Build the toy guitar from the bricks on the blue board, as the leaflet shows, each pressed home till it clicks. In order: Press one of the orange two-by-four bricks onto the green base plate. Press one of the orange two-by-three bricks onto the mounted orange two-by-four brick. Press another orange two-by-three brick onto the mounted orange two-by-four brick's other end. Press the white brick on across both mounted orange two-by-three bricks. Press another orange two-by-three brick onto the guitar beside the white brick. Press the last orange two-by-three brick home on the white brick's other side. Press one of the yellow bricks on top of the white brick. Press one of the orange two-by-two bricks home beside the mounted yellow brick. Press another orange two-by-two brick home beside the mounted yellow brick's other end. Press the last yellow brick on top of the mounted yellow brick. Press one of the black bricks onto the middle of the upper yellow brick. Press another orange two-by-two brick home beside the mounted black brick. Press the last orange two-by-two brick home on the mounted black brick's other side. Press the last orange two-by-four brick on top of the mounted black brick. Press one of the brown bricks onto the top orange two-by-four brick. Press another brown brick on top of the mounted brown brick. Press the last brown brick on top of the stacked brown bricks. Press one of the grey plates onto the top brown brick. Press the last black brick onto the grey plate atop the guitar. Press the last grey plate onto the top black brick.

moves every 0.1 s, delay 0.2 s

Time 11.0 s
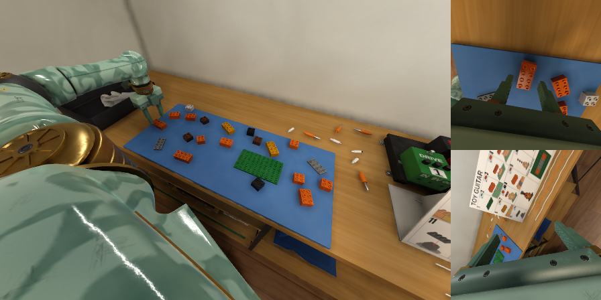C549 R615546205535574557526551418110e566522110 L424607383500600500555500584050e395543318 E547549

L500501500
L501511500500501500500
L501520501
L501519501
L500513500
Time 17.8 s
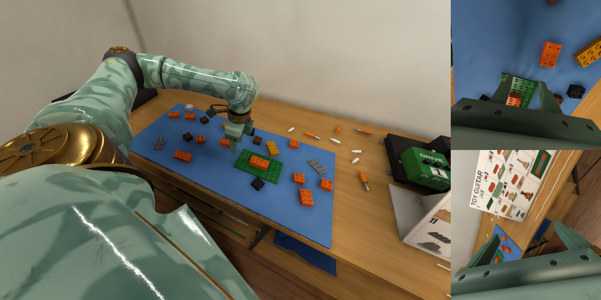C549 R614545205535574558526551418110e566522110 L507605341501600501537499593051e439540346 E547549

L448499547500492501500
L452499551500492501500
L457499554500493500500
L460499557500493500500
L462499559501493501500
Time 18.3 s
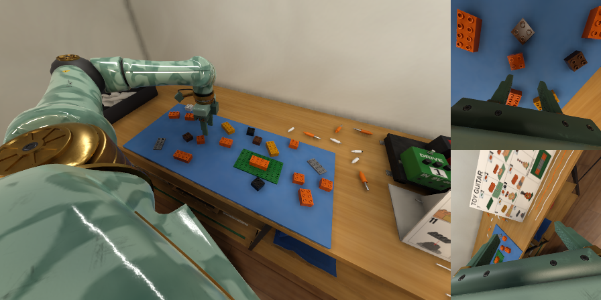C549 R614545205535574558526551418110e566522110 L481605365500600500524500597051e416541337 E547549

L464500557501493501500
L469505549501494500500
L476509538501495500500e511498507
L487507522
L496502509
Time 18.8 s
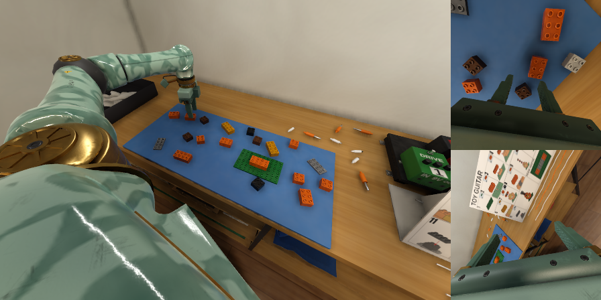C549 R614545205535574557526551418110e566522110 L462606393500600499513501599051e416542337 E547549

hold
hold
hold
hold
L501510500500499500500
L501520500
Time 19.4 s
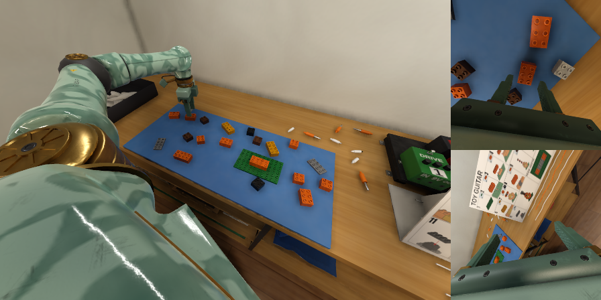C549 R615546205535574557526551418110e566522110 L460607397500600500512500599051e419541338 E547549

L501520500
L500513500
L500506500501500500500
hold
hold
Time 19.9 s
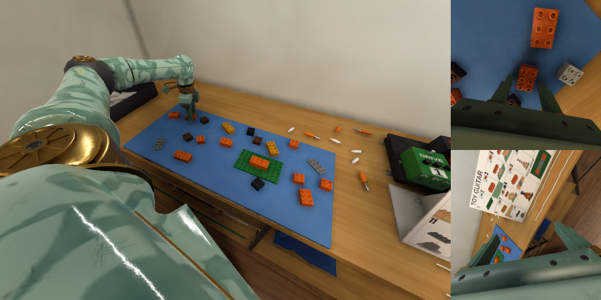C549 R615546205535574557526551418110e566522110 L461615397500600500511500599051e420543339 E547549

hold
L500500500500500500460
L500500500500500500460
L500499500500500500463
hold
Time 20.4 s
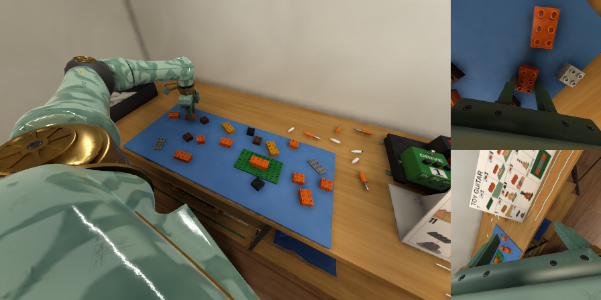C549 R615546205535574557526551418110e566522110 L461615397500600501511500599031e420543339 E547549

L502491497
L506475493500501500500
L516467483500503500500
L531470469500504500500
L542480458500505500500
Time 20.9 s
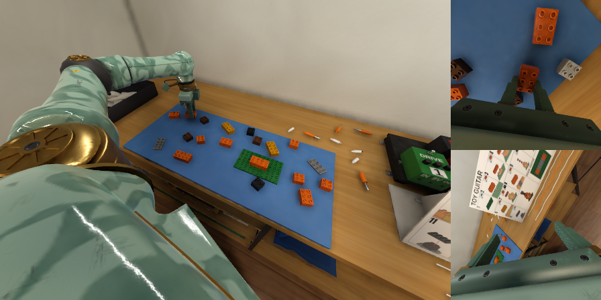C549 R615546205535574557526551418110e566522110 L463609395500600501512499599031e419542338 E547549

L547490453499507500500
L547497451499507500500
L548499450499507500500
L548500450499508500500e522496511
L548501450498508500500e529494513
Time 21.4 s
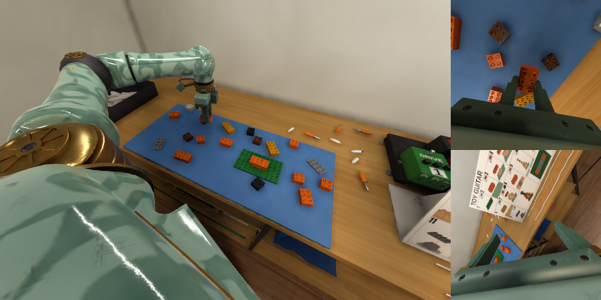C549 R615546205535574557526551418110e566522110 L485601373500600502522498598031e420541339 E547549

L548500450499508500500
L548501450499508500500
L548500450499508499500
L547500450499507499500
L542504455499506500500
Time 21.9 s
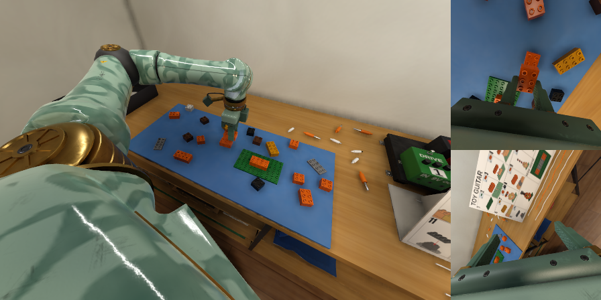C549 R615546205535574557526551418110e566522110 L510602347499600501536499593031e436539345 E547549

L535510463499506500500
L523512476499504499500
L510507489
L502501497
hold
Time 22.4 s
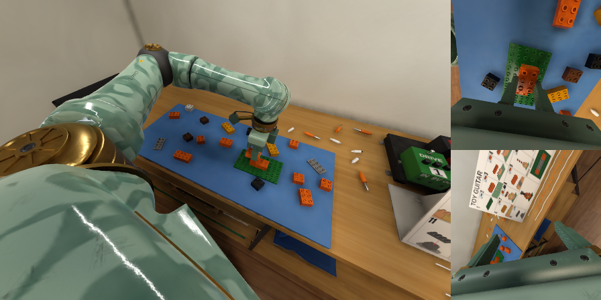C549 R615546205535574557526551418110e566522110 L527605329500600500545500589031e458539348 E547549

hold
L500506500500501500500
L500512499
L500509500
L499503502
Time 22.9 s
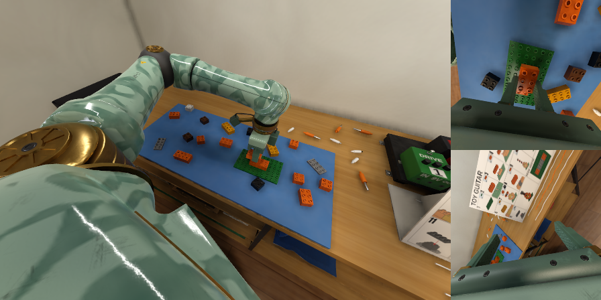C549 R615546205535574557526551418110e566522110 L528607328500600500545500589031e459540348 E547549

L498501501
L498501498
L499505498e502498500
L500509499e503501500
hold
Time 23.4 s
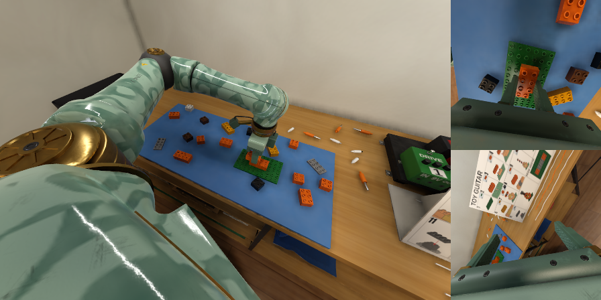C549 R615546205535574557526551418110e566522110 L527608328501600501545499589031e458542348 E547549

hold
L500504500
L500502499
L500501499
hold
hold
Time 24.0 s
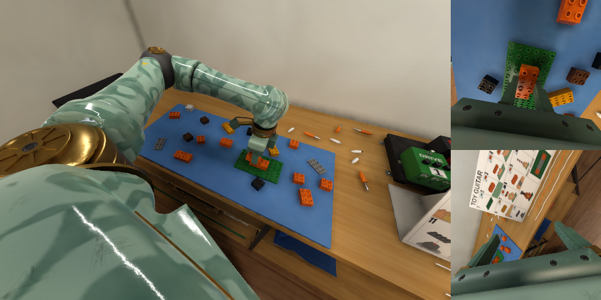C549 R615546205535574557526551418110e566522110 L527609328500600500545499589031e459541348 E547549

L500501499500500500520
hold
hold
hold
L498497501
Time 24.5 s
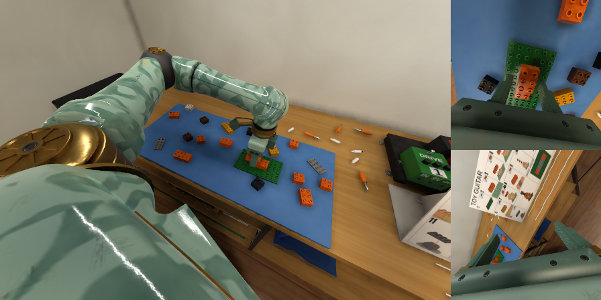C549 R615546205535574557526551418110e566522110 L527609328500600500545499589051e459541348 E547549

L494483505500499500500
L486470512500498500500
L469475524500495500500
L454489537500493501500
L446498543500493501500
L445501544500492500500
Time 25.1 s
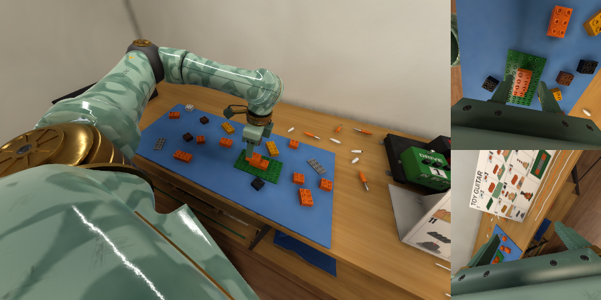C549 R615546205535574558526551418110e566522110 L521601334501600501542499591051e450537348 E547549

L444503544500491500500
L444503544500491501500
L444503543501491501500
L444503543501491501500
L444503544501491501500
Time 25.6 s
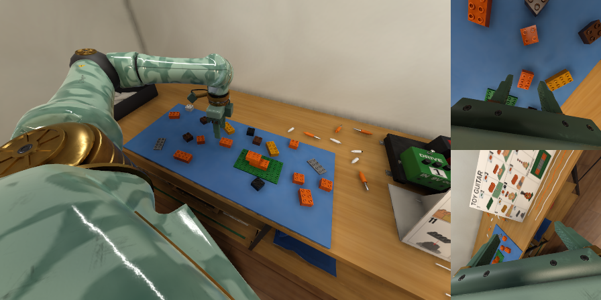C549 R615546205535574558526551418110e566522110 L493601357500600500528500596051e422540340 E547549

L444503544500491501500
L445503544500491500500
L445503544501491500500
L444503544501491501500
L446504542501492501500
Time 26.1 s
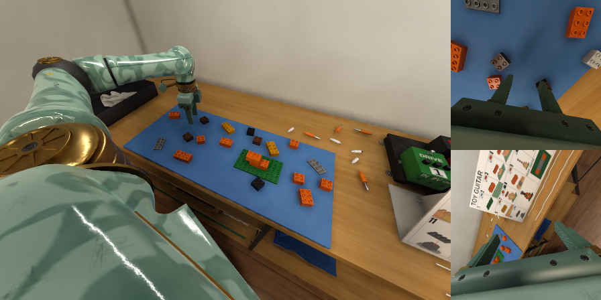C549 R615546205535574558526551418110e566522110 L464603379500600500512500599051e409541332 E547549

L454508537501493501500
L465512528501493501500
L481509516
L493504506
hold
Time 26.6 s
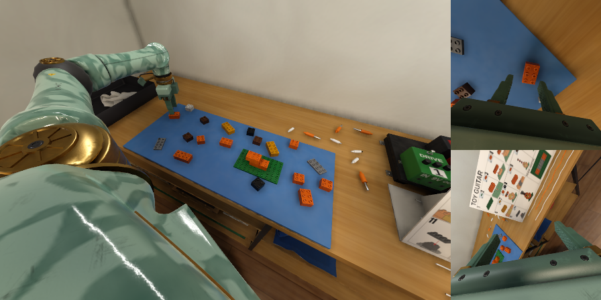C549 R615546205535574557526551418110e566522110 L438606399500600500498500600051e410542333 E547549

hold
hold
hold
L500511500
L499521499500499499500
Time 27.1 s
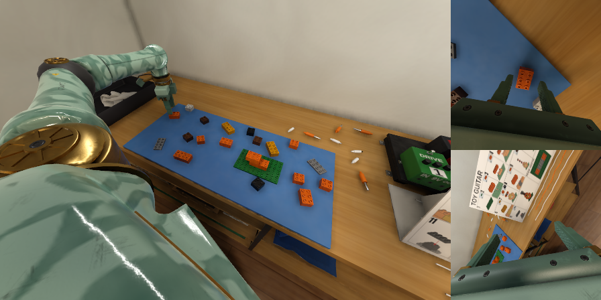C549 R615546205535574557526551418110e566522110 L437607401499600501497499600051e411542333 E547549

L499521499
L500513500
L500506500
hold
hold
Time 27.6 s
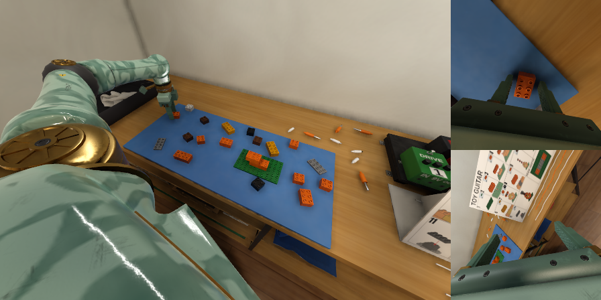C549 R615546205535574557526551418110e566522110 L436615401500600501496499600051e412543334 E547549

hold
L500499500500500500460
L500499500500500500460
L500499500500500500460
L500500499500500500490
L505493496500501500490
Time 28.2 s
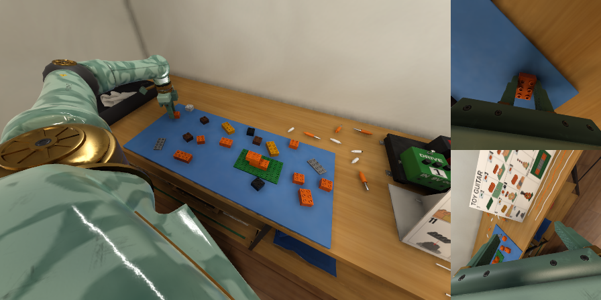C549 R615546205535574557526551418110e566522110 L436615401500600501496499600031e412543334 E547549

L514480489500502500490
L528474479500504500500
L543480467500506500500
L553487460499509500500
L556490458499510500500
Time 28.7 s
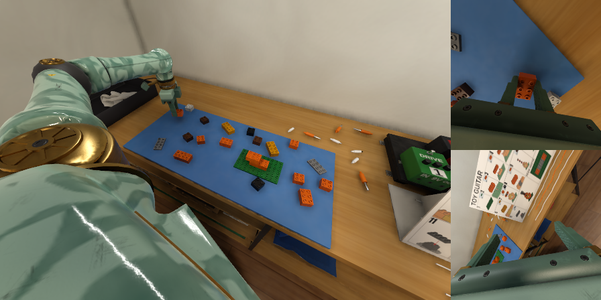C549 R615546205535574557526551418110e566522110 L445608394500600501500499600031e409542332 E547549

L556491457499511500500
L556491456499511500500
L557491456499512499500
L557491456499512500500
L556491456499512500500e531498519
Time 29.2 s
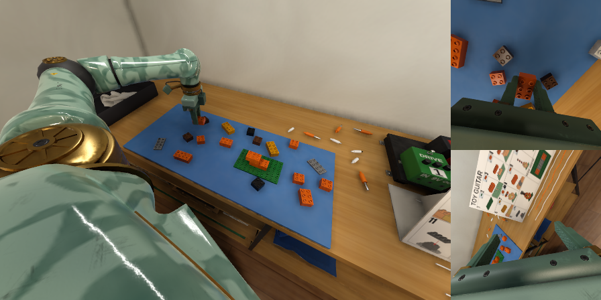C549 R615546205535574557526551418110e566522110 L474603372500600501518499598031e411542334 E547549

L556491456499511500500
L556490457499510499500
L556491456499510499500
L556491456500509500500
L556491457500506500500
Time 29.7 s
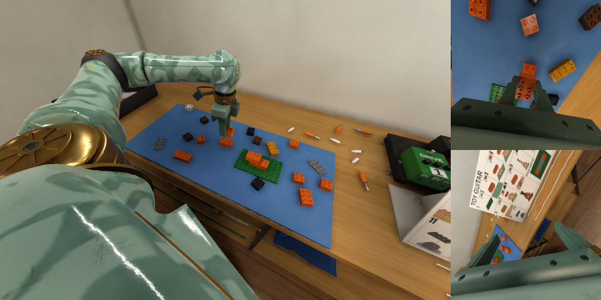C549 R614545205535574557526551418110e566522110 L503598350500600500538500593031e428541343 E547549

L556493457499503499500
L554498458
L543512466
L526529481
L510532493
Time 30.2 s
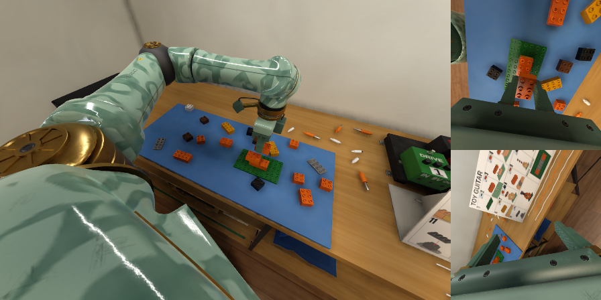C549 R614545205535574557526551418110e566522110 L532595327500600500545500589031e459538348 E547549

L502518499
hold
hold
hold
L496504502500501501500
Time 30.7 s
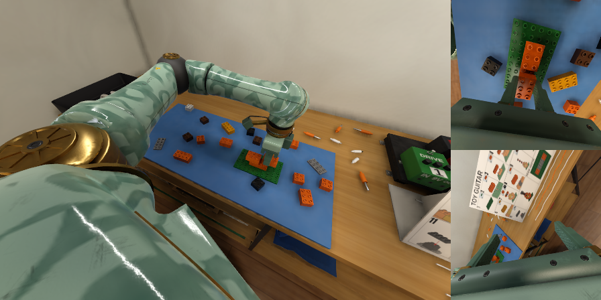C549 R614545205535574557526551418110e566522110 L536605324501600500545500590031e468544347 E547549

L493507504
L494507504
L497506501
L499504499
L499503497
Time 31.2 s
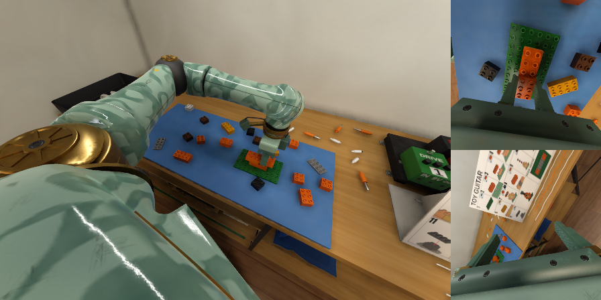C549 R614545205535574557526551418110e566522110 L534607325500600500545500589031e466545347 E547549

L499506498
L500509500
L500509500500500500500
hold
L500504500
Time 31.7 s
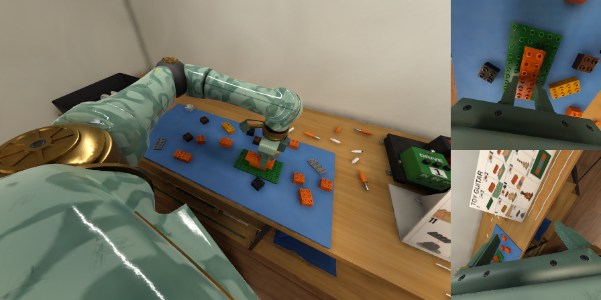C549 R615545205535574557526551418110e566522110 L534609325500600500545500589031e466546348 E547549

L500502500
hold
hold
L500502500500500500520
hold
hold
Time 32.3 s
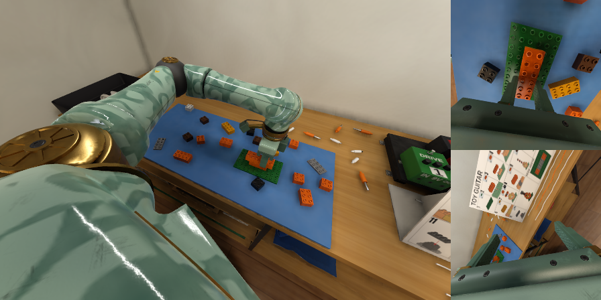C549 R614545205535574557526551418110e566522110 L534609325500600501545500589031e466546348 E547549

hold
L498497500
L492486504
L482475510500499500500
L465478519
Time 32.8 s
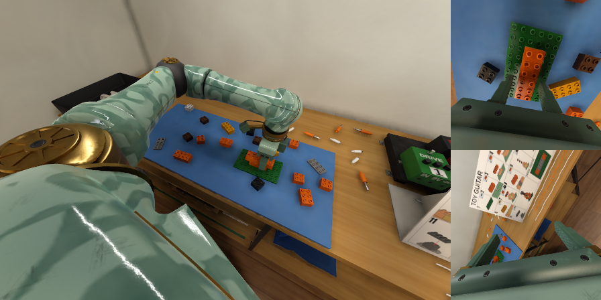C549 R614545205535574557526551418110e566522110 L534609325500600501545500589051e466546347 E547549

L450489528500499500500
L444497535
L445500539500499501500
L450502543500499501500
L454502547500498501500
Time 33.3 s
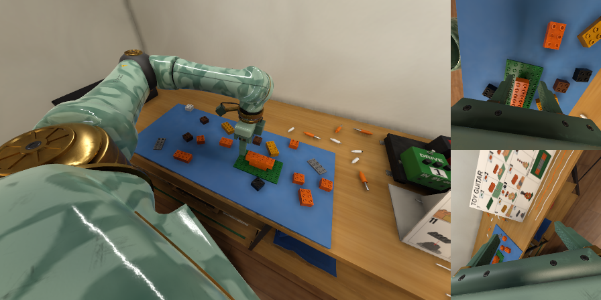C549 R614545205535574558526551418110e566522110 L515601336501600500544499590051e443542347 E547549

L457502550
L460502553
L462502554501499500500
L463502555501498500500
L463501555
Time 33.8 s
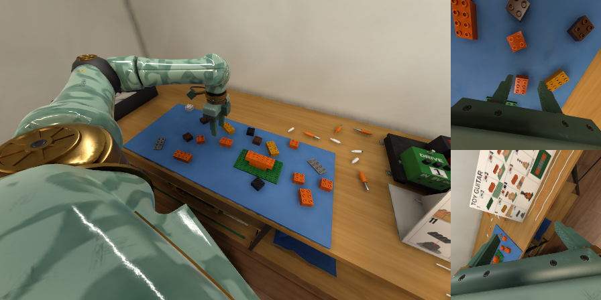C549 R614545205535574558526551418110e566522110 L491602361500600500542500591051e422543340 E547549

L463502555501498501500e500497500
L463501555
L464501555501499500500
L463502555501499500500
L465503554
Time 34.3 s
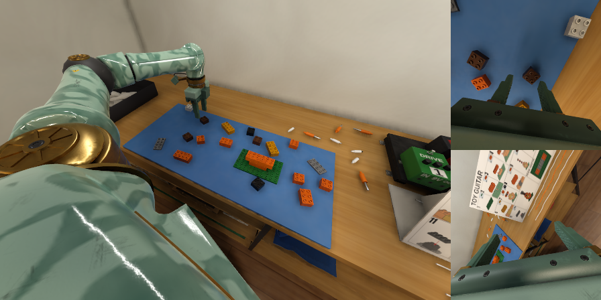C549 R614545205535574557526551418110e566522110 L472603390500600500540500592051e421542339 E547549

L470508546501499501500
L478512534501499501500
L488509519
L496503507
hold
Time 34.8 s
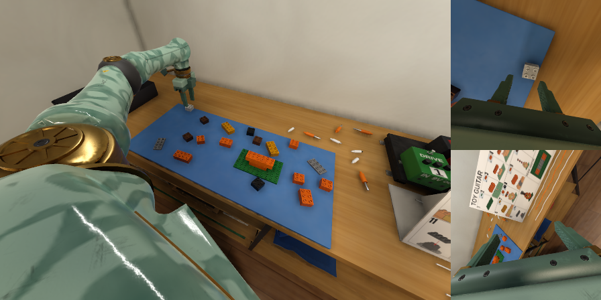C549 R614545205535574557526551418110e566522110 L455606414500600499538501592051e436545345 E547549

hold
hold
hold
L500510500
L501520500500499499500
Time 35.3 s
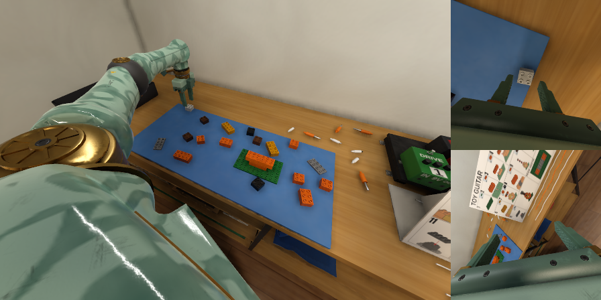C549 R614545205535574557526551418110e566522110 L454607416499600500538500592051e438546346 E547549

L501520500
L500513499
L499506499
hold
hold
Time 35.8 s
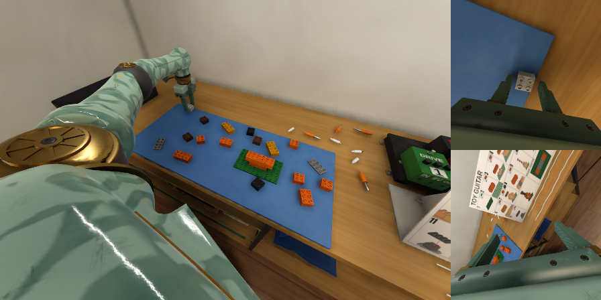C549 R614545205535574557526551418110e566522110 L454614416500600500537500593051e440549346 E547549

hold
L500499500500500500460
L500499500500500500460
L500500500500500500460
L500500500500500500490
L505493495500500500490
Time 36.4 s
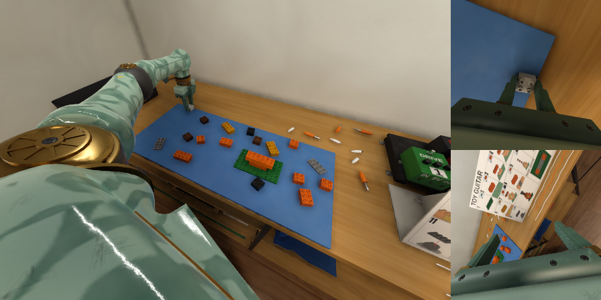C549 R614545205535574557526551418110e566522110 L454615416500600500537500593031e440549346 E547549

L512480486500501500490
L522475473
L534481459500501500500
L542489449e475490491
L545492446499501499500
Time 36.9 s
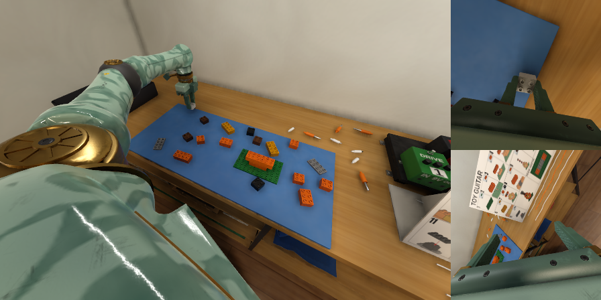C549 R614545205535574557526551418110e566522110 L459609411500600501538499593031e432546344 E547549

L546493445498502499500
L546493446
L546492446499502500500
L546492446
L546492445499501500500
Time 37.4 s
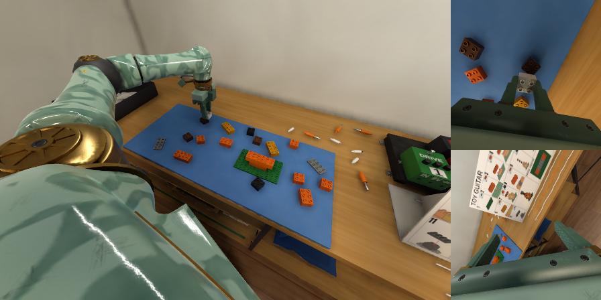C549 R615546205535574557526551418110e566522110 L482605384500600501540499592031e424543341 E547549

L546493446499501500500e526496510
L546493446499502500500e532493511
L546492446e538495511
L545492446499502500500e543496510
L545493446e547495508
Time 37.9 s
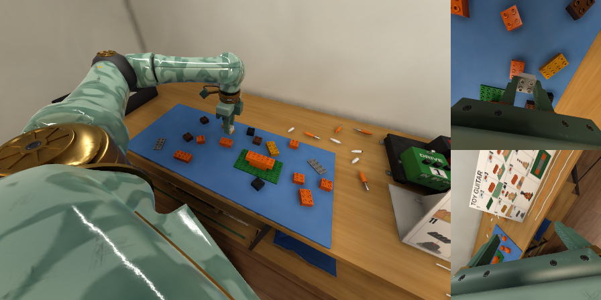C549 R615546205535574557526551418110e566522110 L506601356500600501542499591031e435541345 E547549

L542497451
L534504459500501499500
L523507473
L510505487
hold
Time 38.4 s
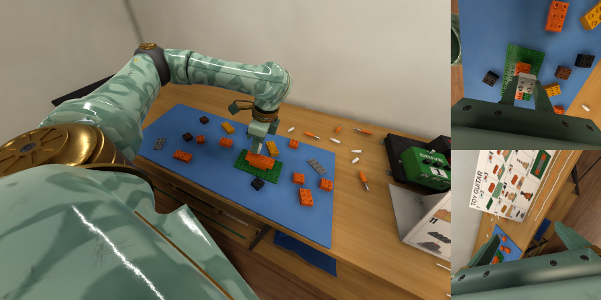C549 R614545205535574557526551418110e566522110 L528599330500600501544499590031e458539348 E547549

hold
hold
hold
L500506500
L501511501499501501500
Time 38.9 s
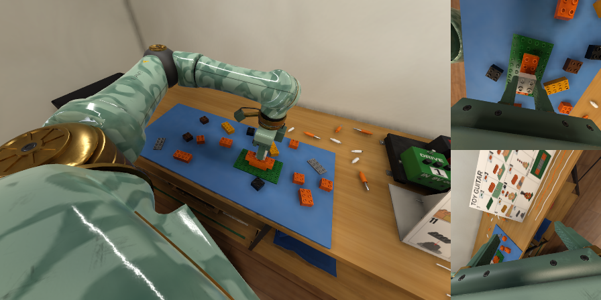C549 R614545205535574557526551418110e566522110 L530600326500600501545499589031e461540348 E547549

L500509501
L499503502500500500500
L498502501
L497502499
L498506499
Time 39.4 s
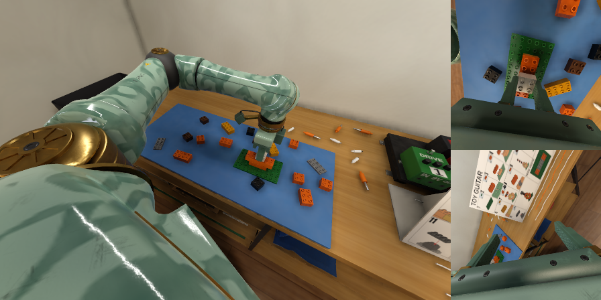C549 R614545205535574557526551418110e566522110 L531603327500600500545500589031e462541348 E547549

L500509500
L500509500
L500506500
L500504500
L500502500
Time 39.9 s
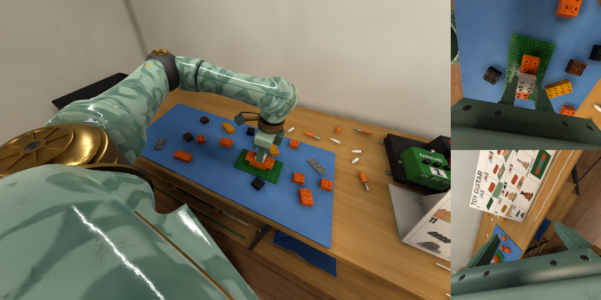C549 R614545205535574558526551418110e566522110 L531604327500600500545500589031e462542348 E547549

hold
hold
L500501500500500500520
hold
L500501500
hold
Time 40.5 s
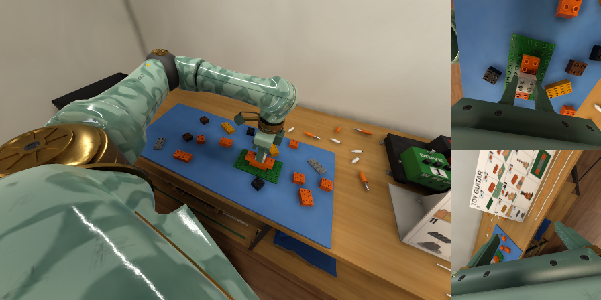C549 R614545205535574557526551418110e566522110 L530604327500600500545500589041e462542348 E547549

L499497500
L496483503500499500500
L490471509500498500500
L475481524500497500500
L460500537500496500500
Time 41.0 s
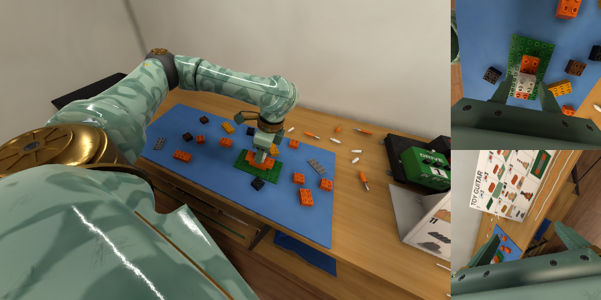C549 R614545205535574557526551418110e566522110 L530602327500600500545500589051e461541348 E547549

L452513545500496500500
L453518544500497500500
L461521536500497501500
L471521527501497501500
L484513515
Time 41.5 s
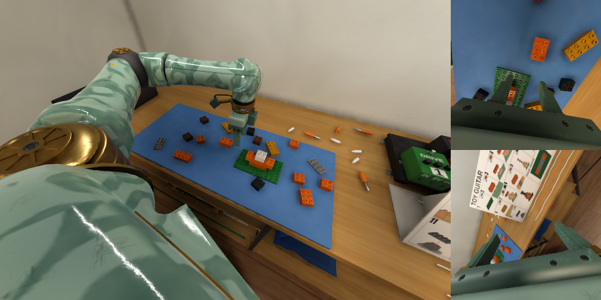C549 R614545205535574557526551418110e566522109 L511601345501600500539500592051e439542346 E547549

L494505505
hold
hold
hold
hold
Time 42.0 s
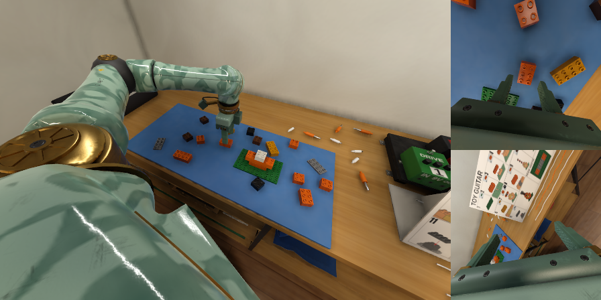C549 R614545205535574557526551418110e566522110 L503607353500600500537500593051e432544344 E547549

L500510500
L500520500
L500520500
L500513500
hold
L500501499
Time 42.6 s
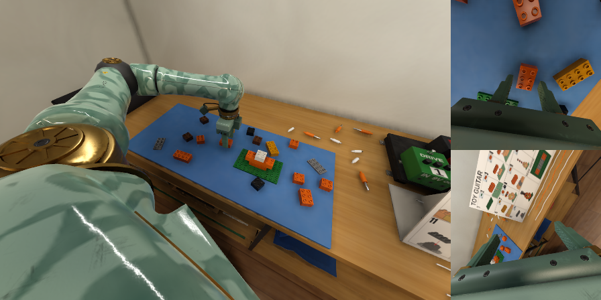C549 R614545205535574557526551418110e566522110 L503613353499600500537500593051e432546344 E547549

hold
hold
L500500500500500500460
L500500500500500500460
L500500500500500500460
L499499500500500500490
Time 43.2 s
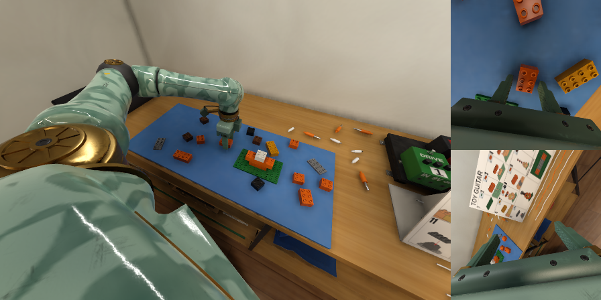C549 R614545205535574557526551418110e566522110 L503615353500600500537500593047e433546344 E547549

L500497499500500500490
L503487496500501500490
L508475491500502500500
L516467480500503500500
L525466470500503500500e522485506
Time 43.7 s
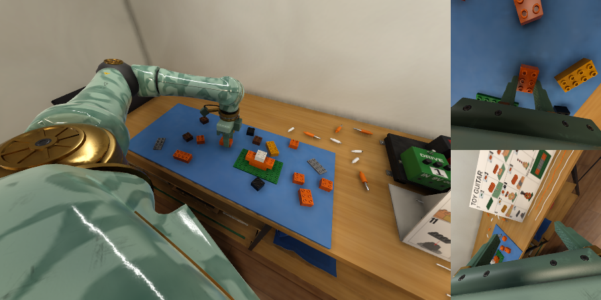C549 R614545205535574557526551418110e566522110 L504613352500600500537500593031e433546344 E547549

L531470464500504500500
L532478462500504501500
L526495468499503501500
L519508477499503500500
L510509488
